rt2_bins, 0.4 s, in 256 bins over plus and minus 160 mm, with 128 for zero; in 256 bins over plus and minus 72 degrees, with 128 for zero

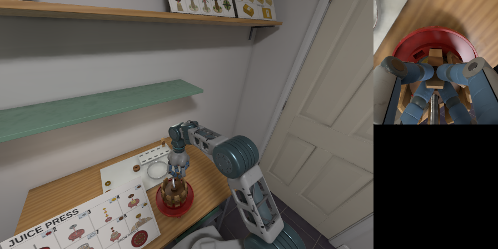R 420 -101 160, -7 9 -99, -99 10 8, 15, tips 0 -17 157, 15 0 157, 0 17 157, -16 0 157. Base. Camera 14 114 781, 69 -46 -55, -55 -83 0

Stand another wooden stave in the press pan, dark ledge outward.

0 128 128 117 128 128 128 254 128 128 128 128 128 128 128 128 128 128 128 128 128 128 128
